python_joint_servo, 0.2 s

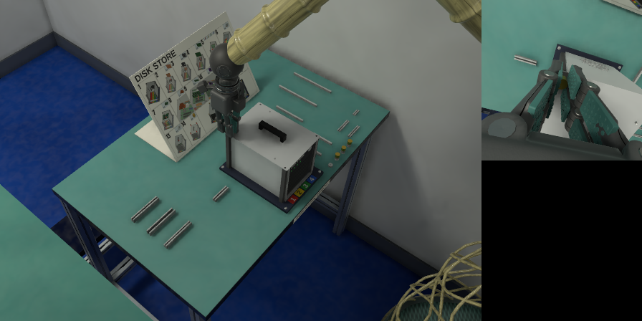R joints 131 8 -2 89 -6 -41 30, 830 -314 188, 1 1 -100, -55 -84 -1, 10. Torso joints 694. Base. Camera 699 627 1187, 6 -63 -77, -99 -10 0
arm.servo_j([2.290, 0.142, -0.027, 1.557, -0.098, -0.722, 0.525])
arm.gripper.move(0.010)
torso.move(0.694)
base.move(0.000, 0.000, 0.000)

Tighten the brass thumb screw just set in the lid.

arm.servo_j([2.284, 0.053, -0.119, 1.558, 0.077, -0.719, 0.873])
arm.gripper.move(0.009)
